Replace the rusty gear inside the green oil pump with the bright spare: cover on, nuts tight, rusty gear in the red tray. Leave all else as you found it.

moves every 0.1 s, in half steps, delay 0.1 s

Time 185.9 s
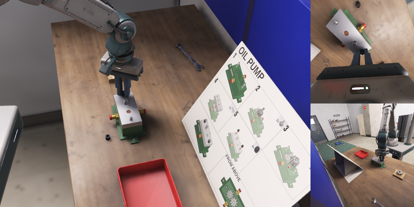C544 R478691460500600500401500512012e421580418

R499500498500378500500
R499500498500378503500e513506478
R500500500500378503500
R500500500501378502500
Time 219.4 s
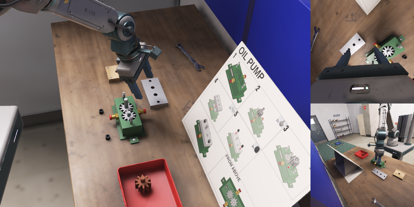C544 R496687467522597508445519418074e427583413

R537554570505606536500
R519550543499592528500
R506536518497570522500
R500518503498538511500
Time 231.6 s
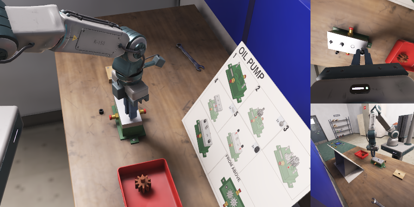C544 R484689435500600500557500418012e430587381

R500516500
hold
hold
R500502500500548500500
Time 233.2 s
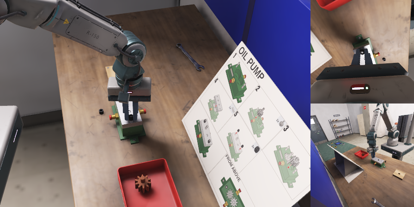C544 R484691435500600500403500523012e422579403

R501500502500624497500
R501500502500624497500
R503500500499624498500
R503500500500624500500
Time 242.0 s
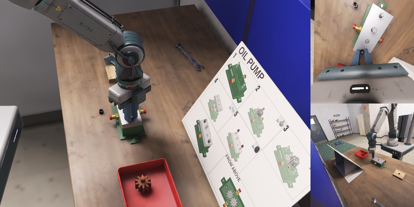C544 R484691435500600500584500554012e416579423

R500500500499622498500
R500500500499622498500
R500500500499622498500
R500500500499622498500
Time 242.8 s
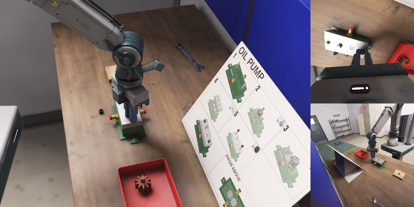C544 R485691435500600500541500409012e413581436

R500500500499556498500
R500500500500526500500e496510525
hold
hold
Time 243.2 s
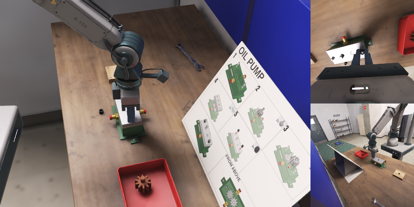C544 R485691435500600501508501400012e412583441

hold
R500500500498500501510
hold
hold
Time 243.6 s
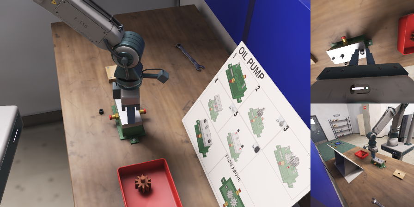C544 R485691435500600500508500400022e412584441

hold
R500500500500474500500
R500500500502428499500
R500500500502392499500
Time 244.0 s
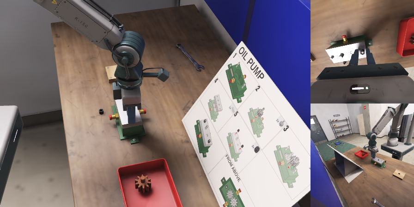C544 R485691435500600500529500404022e412583439

R499498498501378502500
R500500500501378502500
R500500500501378502500
R500500500500378500500
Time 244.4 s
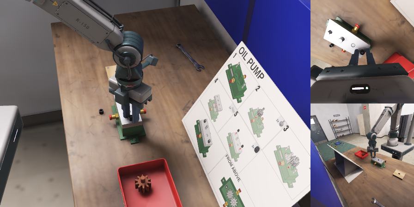C544 R484691435500600500591500460022e414580431

R500498500500376500500
R500500500501378502500
R500500500501378502500
R500500500501378502500
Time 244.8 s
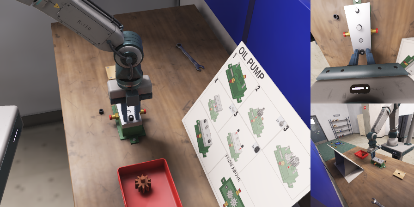C544 R485691435500600500590500544022e416579425

R500498500501378502500
R500500500501378502500
R500500500501378502500
R500500500501378502500
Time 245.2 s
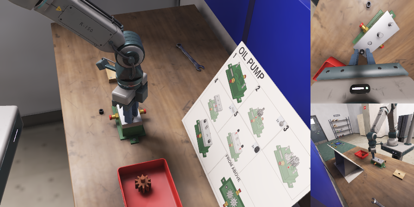C544 R484691435500600500525500597022e417578418

R500500500501378502500
R500500500500378500500
R499500498500378500500
R500500500501378502500
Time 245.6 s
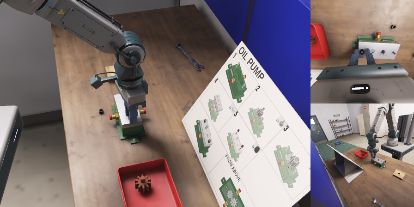C544 R484691435500600500442501582022e419578413

R500500500501378502500
R500500500501376502500
R499500498501376502500
R500500500501378502500
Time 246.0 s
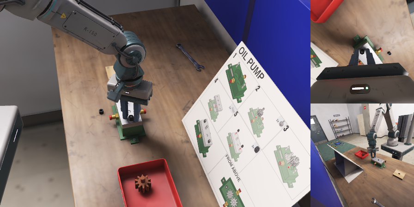C544 R484691435500600500400500508022e421579407

R500500500500378500500
R500500500500378500500
R500500500501378502500
R500500500501378502500
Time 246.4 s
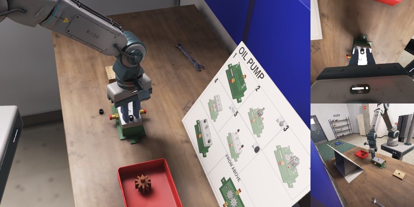C544 R484691435500600500429500430022e423580400

R500500500501378502500
R500500500501390502500
R500500500501414502500
R500500500502446499478
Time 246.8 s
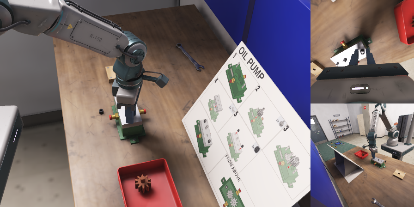C544 R485691435500600500497500400022e425582394

R500498500502474499500
hold
R500500503500500500500
R500500503500528500500
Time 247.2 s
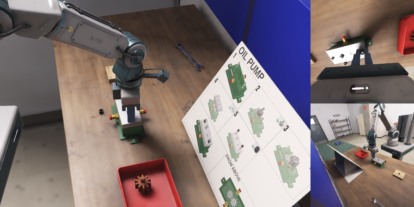C544 R484691435500600500509500400013e425582393

R498500501500574500500
R500500500499608498500
R500500500499622498500
R500500500499624498500
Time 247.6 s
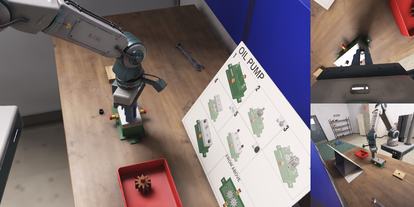C544 R484691435500600500447500415013e423580398

R500500503500622500500
R500500503500622500500
R500500503500622500500
R501500502499622498500
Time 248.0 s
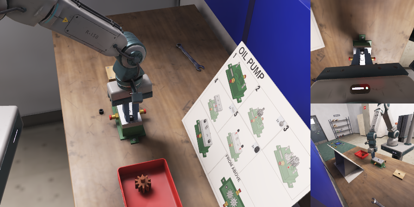C544 R484691435500600500401500486012e421579405

R501500502499622498500
R501500502500622500500
R501500502500622500500
R501500502499622498500
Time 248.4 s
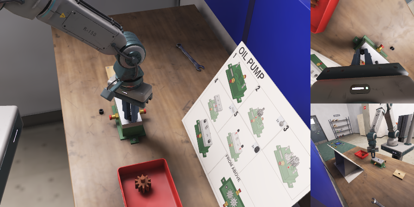C544 R484691435500600500425500566012e420578411

R501500502499624498500
R501500502499622498500
R501500502499622498500
R501500502499622498500
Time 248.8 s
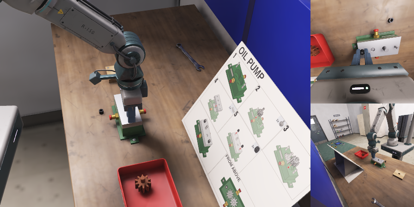C544 R484691435500600500502500600012e418578417

R501500502499622498500
R501500502499622498500
R501500502499622498500
R501500502499624498500
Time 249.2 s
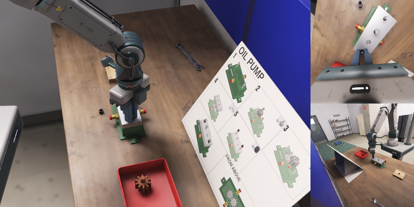C544 R484692435500600500577500563012e416579422

R500500500499622498500
R500500500499622498500
R500500500499622498500e490508540
R500500500499624498500
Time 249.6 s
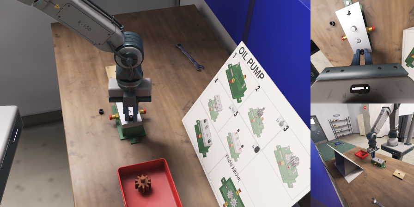C544 R484692435500600500598500482012e415580429

R500500500499622498500
R500500500499622498500
R500500500499622498500
R500500500497610500500
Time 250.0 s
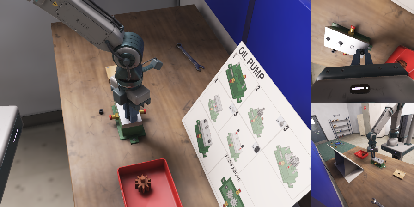C544 R485692435500600501550500413012e413582437

R500500500497586500500
R500500500499554498500e494512529
R500498500499526498500
hold
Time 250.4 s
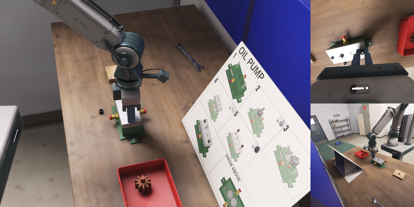C544 R485692435500600500508500400012e412584442

R500498500500500500500
hold
hold
R500498500500500500510
hold
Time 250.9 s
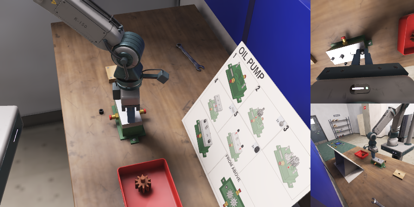C544 R485692435500600500508500400017e412584442

hold
R500500500
R500502500500474500500
R500502500500428500500
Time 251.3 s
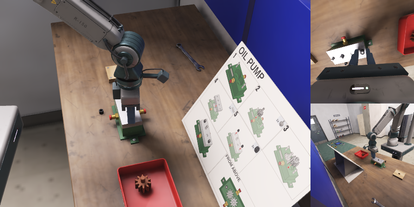C544 R485692435500600500514500401022e412584442

R500500500501392502500
R499498498501380502500
R500500500501378502500
R500500500500376500500
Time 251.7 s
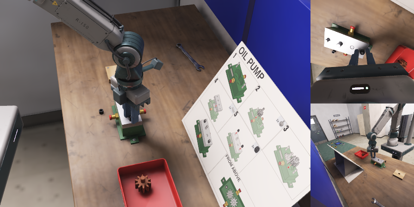C544 R484692435500600500581500441022e413581434

R500500500501376502500
R499498498501378502500
R500498500501378502500
R500500500501378502500
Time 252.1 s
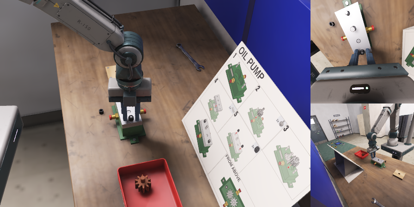C544 R484692435500600500597500524022e415579427

R500500500501378502500
R500500500501378502500
R500500500501378502500
R500500500501378502500
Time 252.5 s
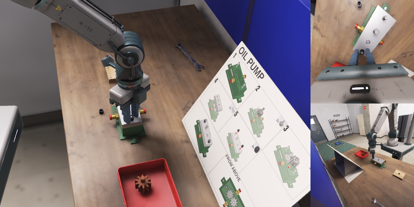C544 R484692435500600500545500589022e417579421

R500500500501378502500
R499500498501378502500
R500500500503378500500
R500500500503378500500
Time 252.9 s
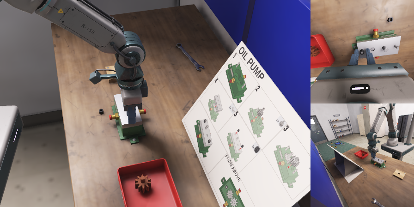C544 R484692435500600500461500592022e419578415

R500500500500378500500
R500500500500378500500
R500500500501378502500
R499500498501378502500
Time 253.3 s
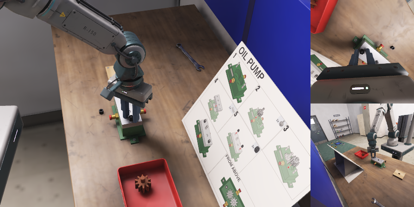C544 R484691435500600500405500530022e420579409

R500500500500378500500
R500500500500378500500
R500500500501378502500
R500500500501378502500
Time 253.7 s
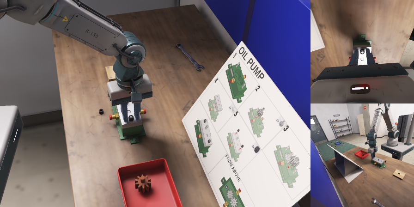C544 R484691435500600500415500447022e422579402

R500500500501376502500
R500500500500376500500e510506473
R502500499500390500500
R500500500501414502500
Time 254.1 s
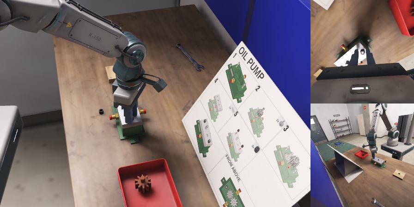C544 R485691435500600500483500401022e424581397

R500500500501446502478
R500500500500476500500
hold
R500498503500500500500
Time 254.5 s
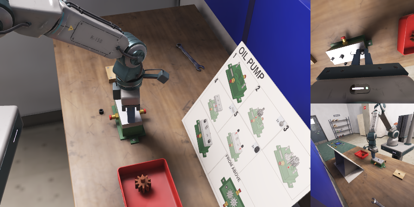C544 R484691435500600500508500400013e425582394

R498498501500526500500
R498500501500572500500
R498500501499608498500
R498500501499622498500
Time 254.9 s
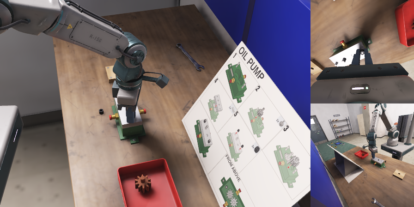C544 R484692435500600500467500406013e424581398

R498500501499624498500
R498500501499626498500
R500500503500626500500
R500500503500624500500
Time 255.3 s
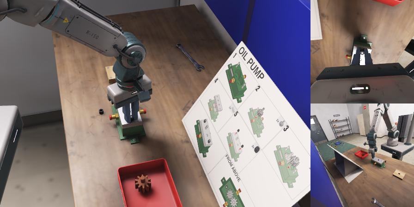C544 R484692435500600500406500466012e422579404

R501500502500622500500
R501500502499624498500
R501500502499624498500
R501500502499624498500
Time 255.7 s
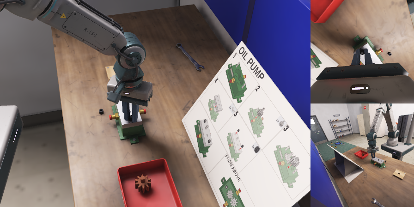C544 R484692435500600500413500550012e420578410

R501500502500624500500
R501500502499624498500
R501500502499624498500
R501500502499624498500
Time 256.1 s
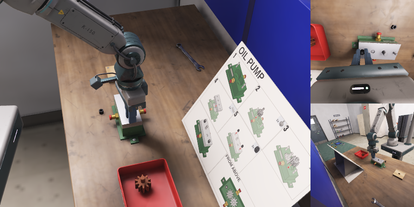C544 R484692435500600500482500598012e418578416

R501500502499624498500
R501500502499624498500
R501500502499624498500
R501500502499622498500
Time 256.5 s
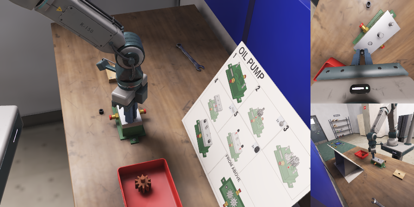C544 R484692435500600500564500576012e417579422

R501500502499622498500
R500500500499624498500
R500500500499624498500
R500498500499624498500e488508541
